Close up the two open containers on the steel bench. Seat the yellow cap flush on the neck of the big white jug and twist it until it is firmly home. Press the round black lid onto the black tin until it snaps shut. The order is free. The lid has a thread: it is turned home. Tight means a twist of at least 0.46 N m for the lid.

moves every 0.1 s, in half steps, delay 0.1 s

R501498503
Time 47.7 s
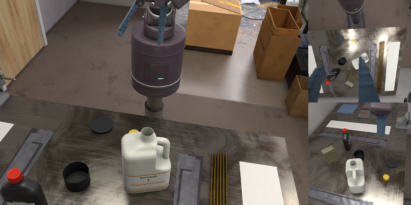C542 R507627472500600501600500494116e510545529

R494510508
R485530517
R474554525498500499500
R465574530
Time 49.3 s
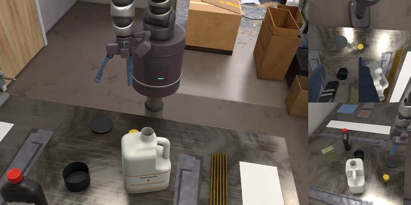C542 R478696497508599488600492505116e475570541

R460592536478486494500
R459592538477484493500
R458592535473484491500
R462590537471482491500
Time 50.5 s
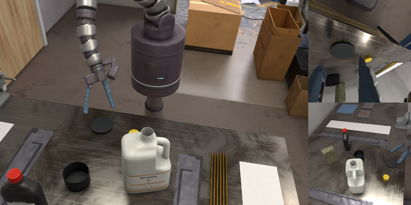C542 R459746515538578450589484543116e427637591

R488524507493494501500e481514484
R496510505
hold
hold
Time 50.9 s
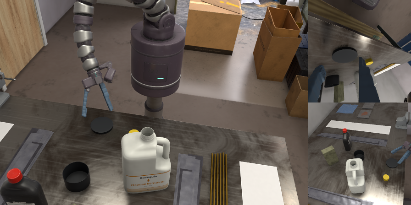C542 R456751517540575448587486547116e424642590

hold
hold
hold
R504494502
R505494503
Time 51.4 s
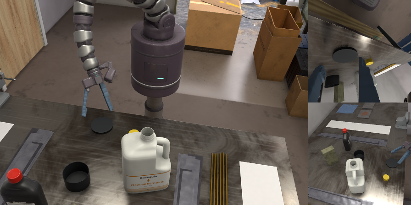C542 R456751517540576449587486547116e424641589

hold
R504496502
hold
hold
R509510491
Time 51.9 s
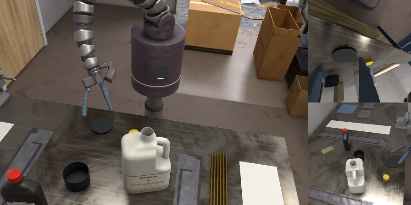C542 R457751517540576449587486547116e424641590

R515524478498500499500
R518534471
R517538470
R512538479
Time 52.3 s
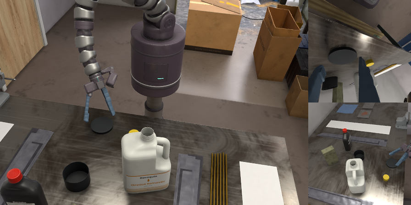C542 R460757512541575448587485547116e424645584

R506532487
R503518493
R504506500
hold
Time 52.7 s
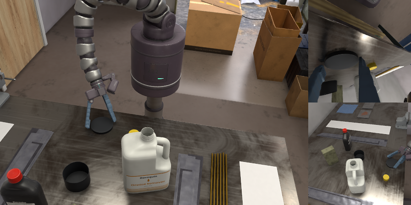C542 R461763509541575448587485547116e424650576

hold
R502498501498500499500
R502498501498500499460
R502496501500500500460
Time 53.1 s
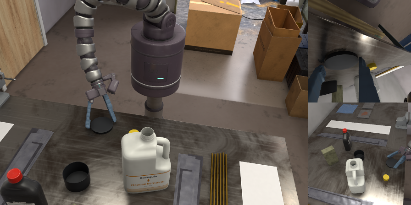C542 R461763509541575448587485547116e424651576

R502496501500500500460
R502498501500500500490
R504498502500500500490
R504496502500500500490
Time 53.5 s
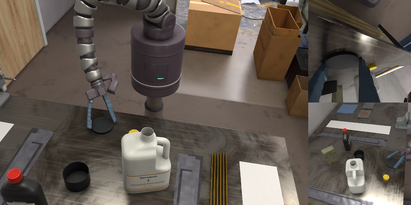C542 R461763509541575448587485547108e424651576

hold
hold
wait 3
R501476498e487480498
R498454490499502502500e481462498
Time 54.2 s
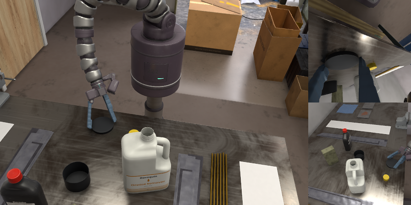C542 R461763509541575448587485547108e424651576

R497440465500504500500
R493438432498508499500
R493442408498510499500
R492448401496512500500
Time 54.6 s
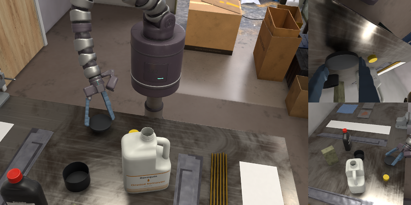C542 R460752501539576448589485544108e422640570

R486454396495512502500
R482460396495514502500e524476427
R480472395497514501500e528480416
R476482393497514501500e530490410
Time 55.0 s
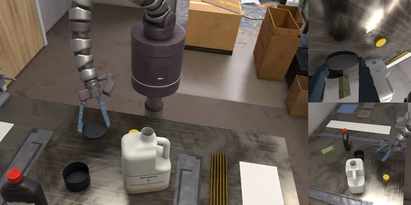C542 R457743479535576445592485537108e427632552

R473492391496516503500e536506413
R474500392496516503500e541512415
R477502391496516503500e545518411
R477502391496514505500e549522413
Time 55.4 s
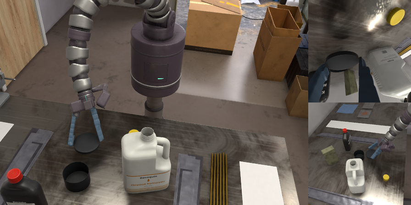C542 R452742456531576443594484529108e434630530

R481502393496514505500e550524415
R483500398496514505500
R488500419496512503500
R491498440495510502500
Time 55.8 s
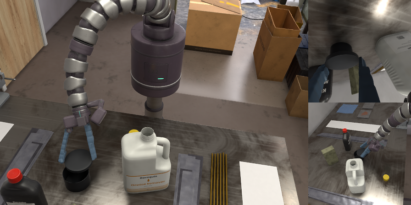C542 R447743433525576440596484521108e444634510

R494496471
R496496489
hold
hold
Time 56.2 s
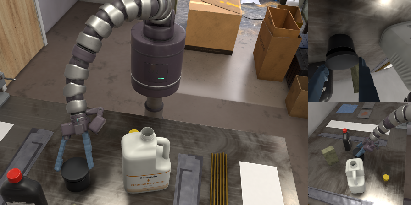C542 R446743424522575438597485517108e448637504

hold
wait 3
R498496504
hold
hold
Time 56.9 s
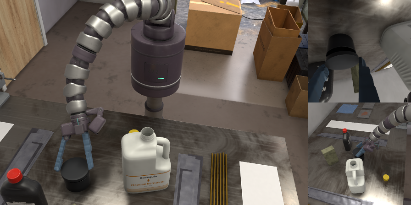C542 R446743424522575438597485517108e448637504

hold
R503512499513500502500
R501524498521500502500
R500520500514500503500
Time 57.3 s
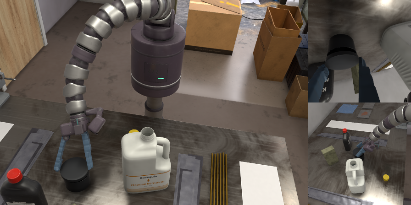C542 R445745424522577440597485517108e448637502

R502506505
R504498511
R503496512500500500500
R502498510498500499500
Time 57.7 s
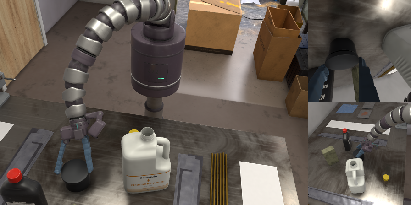C542 R445748424521581445598485515108e449637499

R501500507496500500500
R505504504489498499500
R503504504487500500500
R501500503491500500500
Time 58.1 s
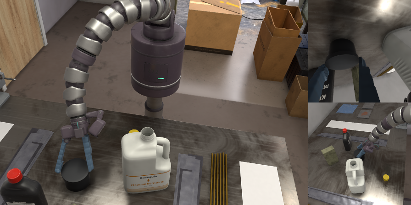C542 R445749426522579442597485517108e448639502

R501498503
hold
hold
R503496504
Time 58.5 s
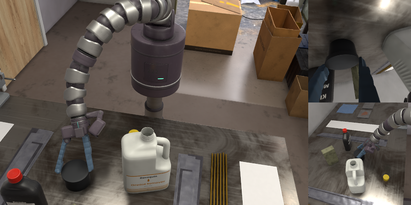C542 R445749426522576439597485517108e448642503

hold
hold
R504496502
hold
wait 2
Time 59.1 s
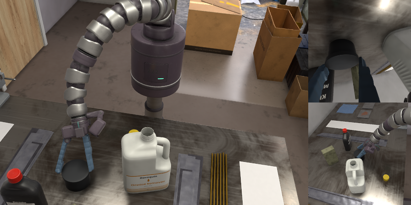C542 R445749426522576439597485517108e448641504

R501502503
R503508504498500499500
R504516502500502496500
R505522503503502490500
R507530503504500487500
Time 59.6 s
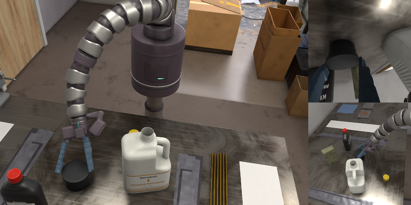C542 R445750426522576438598486517108e449643503

R507536503503500484500
R509538504504500482500
R509540504
hold
R507538503
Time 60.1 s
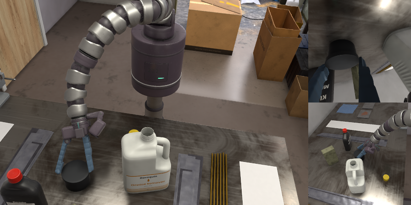C542 R445750426522575438597486517108e449644503

R505526504503500488500
R505512504503500495500
R503500504504500497500
R501490503502500501500
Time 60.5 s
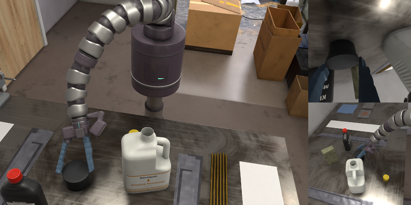C542 R446750426522576438597486517108e449643503

R502488505
R502490505
hold
hold
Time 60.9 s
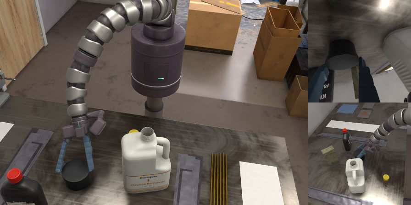C542 R445749426522576439598486517108e449642504

hold
hold
hold
R500496500
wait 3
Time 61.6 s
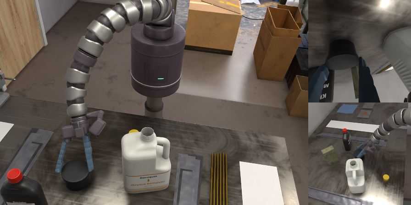C542 R445749426522576439598486517108e449642504

hold
R503502504
R503506504
R501504503
R502502501500500500510
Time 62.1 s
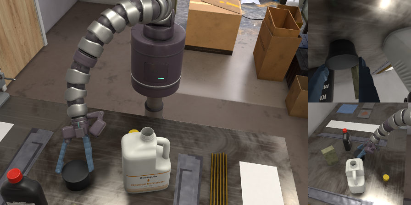C542 R445750426522576439597486517108e449643504

hold
hold
hold
hold
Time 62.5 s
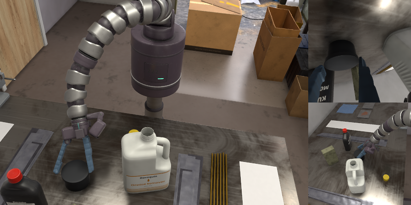C542 R445751426522576439597486517116e449643503

hold
R503478508e488478507
R506460519501496503463
R516458545505486507500
R529466568511472514500
